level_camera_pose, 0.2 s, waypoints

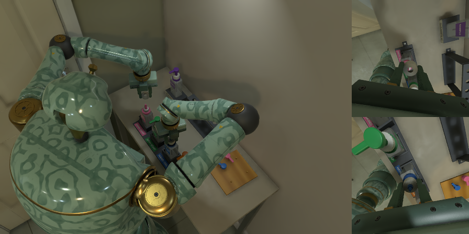R -24 1054 623, 0 100 1, 94 0 33, 31. L -137 1006 820, 0 100 1, 99 0 11, 31. Base. Camera 2025, 0 82 57, 100 1 0
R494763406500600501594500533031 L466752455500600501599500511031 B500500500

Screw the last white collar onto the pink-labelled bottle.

R494764406500600501594500533019 L466750449500600500595500530019
